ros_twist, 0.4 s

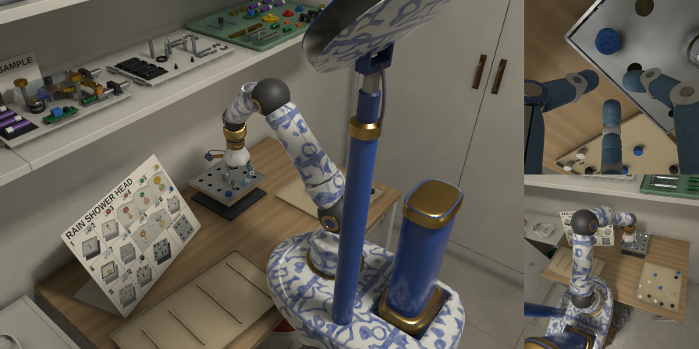R 523 -101 133, 1 0 -100, 32 -95 0, 24, tips 0 -21 146, 17 10 146, -17 10 146. Base. Camera -408 829 1118, 53 -61 -59, -76 -65 -2

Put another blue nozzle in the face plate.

twist: {linear: {x: -0.131, y: -0.184, z: 0.025}, angular: {x: 0.00, y: 0.00, z: 0.00}}
gripper: {position: 0.033}
thumb: {thumb_x: 0.000, thumb_y: 0.000, thumb_z: 0.000}
index: {index_x: 0.000, index_y: 0.000, index_z: 0.000}
middle: {middle_x: 0.000, middle_y: 0.000, middle_z: 0.000}
cmd_vel: {linear: {x: 0.000, y: 0.000}, angular: {z: 0.000}}
